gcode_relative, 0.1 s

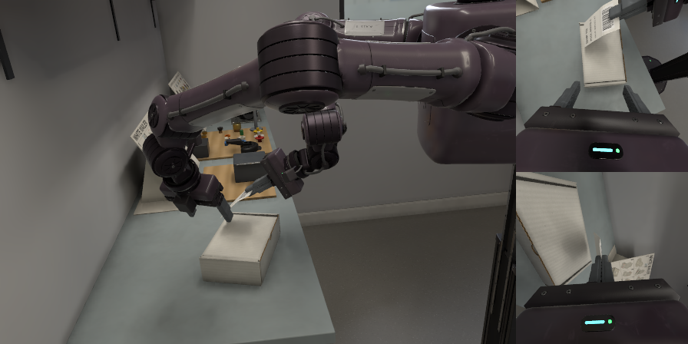R 521 -48 1037, 86 -6 -51, 50 -4 86, 0. L 574 119 1061, -11 -52 -85, -98 20 0, 81. Base. Camera 267 874 1476, 23 -90 -38, -97 -21 -8

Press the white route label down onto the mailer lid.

T1 G91 G1 X-1.2 Y4.3 Z-0.4 A0.1 B-0.2 C0.5 S0.0
